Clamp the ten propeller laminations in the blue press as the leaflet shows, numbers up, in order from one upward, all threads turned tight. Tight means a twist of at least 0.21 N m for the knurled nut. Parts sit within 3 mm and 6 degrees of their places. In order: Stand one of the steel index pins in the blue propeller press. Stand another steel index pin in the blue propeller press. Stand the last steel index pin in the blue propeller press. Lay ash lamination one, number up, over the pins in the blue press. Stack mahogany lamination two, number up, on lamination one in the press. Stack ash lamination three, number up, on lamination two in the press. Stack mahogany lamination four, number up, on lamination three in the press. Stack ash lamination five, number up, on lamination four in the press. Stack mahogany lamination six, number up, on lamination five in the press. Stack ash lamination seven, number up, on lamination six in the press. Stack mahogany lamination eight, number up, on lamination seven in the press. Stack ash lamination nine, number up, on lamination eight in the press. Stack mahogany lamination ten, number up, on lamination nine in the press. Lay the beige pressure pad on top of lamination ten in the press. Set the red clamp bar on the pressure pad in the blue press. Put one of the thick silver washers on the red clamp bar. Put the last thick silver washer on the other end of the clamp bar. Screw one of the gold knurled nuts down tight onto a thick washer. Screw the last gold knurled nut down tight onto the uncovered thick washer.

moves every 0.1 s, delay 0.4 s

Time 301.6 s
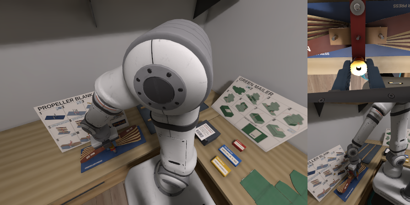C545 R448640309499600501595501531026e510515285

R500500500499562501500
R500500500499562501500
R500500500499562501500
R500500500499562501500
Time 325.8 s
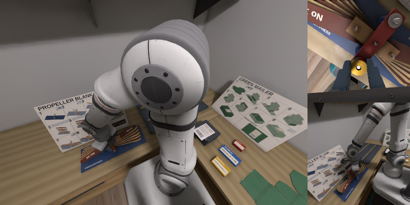C545 R448641309498600501553500585026e509515285

R500500500498553501500
R500500500498551501500
R500500500499540501500
R500500500500527501500
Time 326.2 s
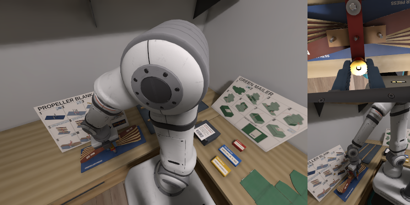C545 R448641309499600501598501518026e509515285

R500500500500519500500
R500500500500518500500
R500500500500518501500
R500500500500517501500
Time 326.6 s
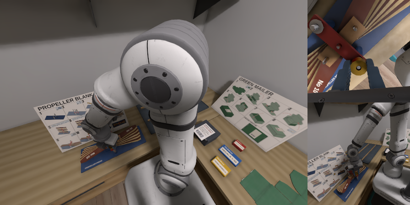C545 R447641309499600501594501466026e509515285

R500500500500512500500
hold
hold
hold
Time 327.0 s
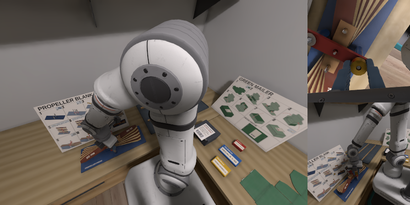C545 R447641309498600501583502445026e509515285

hold
R500500500499501501512
hold
hold
hold
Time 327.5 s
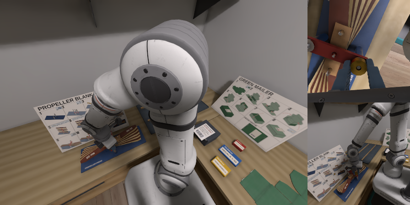C545 R447641309499600501579501439026e509515285

hold
hold
R500495500
R500487500
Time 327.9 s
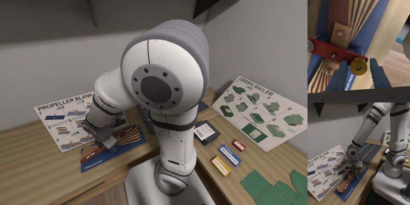C545 R447641309498600500579502439038e509515285

R502479504
R505473512
R509476526500501500500
R514485542
R519496554500502499500
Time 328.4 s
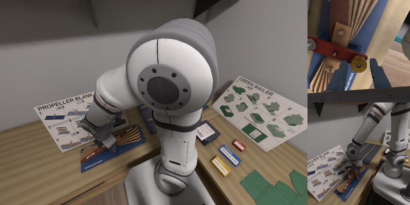C545 R448636309498600500579502439038e513515284

R521502560
R522505562501502499500
R522506563
R522505564501502500500
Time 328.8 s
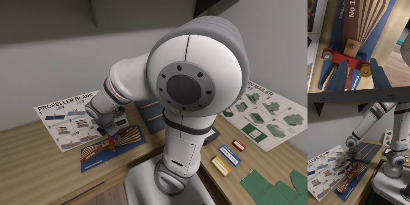C545 R453630324498600500578501437038e516514285

R522504564
R522504564501502499500
R522505563
R521505563500502499500
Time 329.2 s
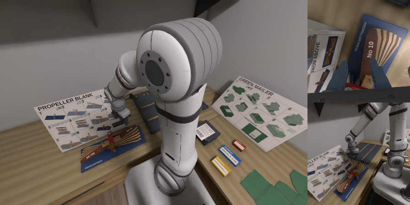C545 R462631349498600500576501436038e512516294

R521506564
R518508564501502500500
R514509565501503500500
R506510565501505499500
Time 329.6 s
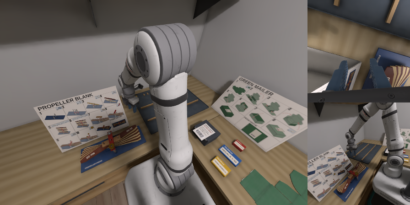C545 R471633374499600500575501434038e508519308

R496511565501506499500
R484513563501507499500
R474515560500508500500
R470521552500508500500
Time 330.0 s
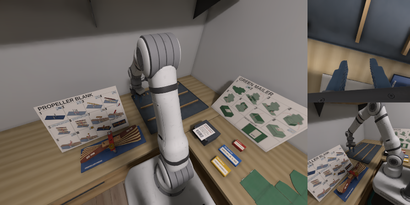C545 R477636399499600500572500430038e506528326

R470528542501508500500
R477529528501506500500
R486527515
R494519505
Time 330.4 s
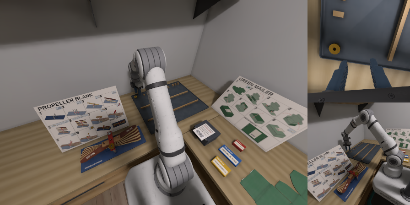C545 R469642423500600499564499423038e499543345

R498509500
R499502499
hold
hold
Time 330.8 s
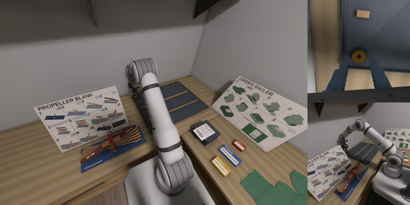C545 R463652431500600500560500420038e494554353

R500506499
R501511499
R501516499
R501515500
R500513500
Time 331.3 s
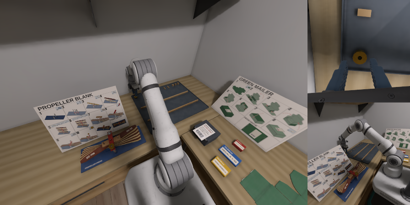C545 R463653431500600500560500420038e494554353

R500511500
R500508500
hold
R500501500
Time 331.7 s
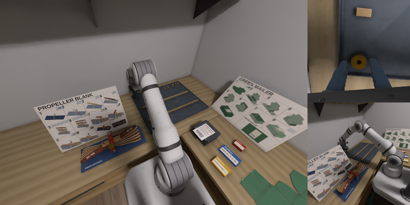C545 R463659431500600500560500420038e494556355

R500500500500501500462
hold
hold
hold
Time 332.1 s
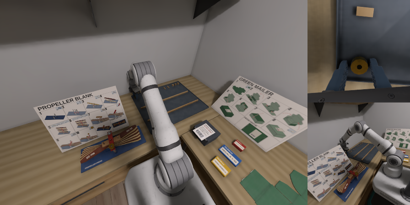C545 R463662431500600500560500420038e493557356

hold
hold
R500491500
R501481498500499500500
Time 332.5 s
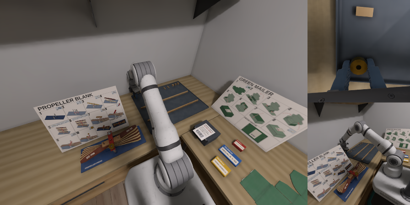C545 R463662431500600500559500420028e493557356

R506469491500495500500
R513463481500490500500
R520464467501483500500
R525469454500478500500
R524474444500476500500
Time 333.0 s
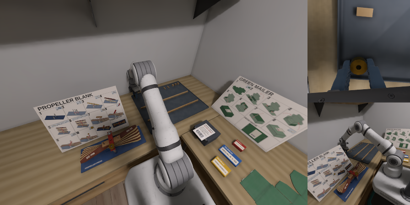C545 R463657430500600500560500420027e494553353

R520476441500476500500
R511477438500476499500
R504478437499477499500
R496479437499479500500
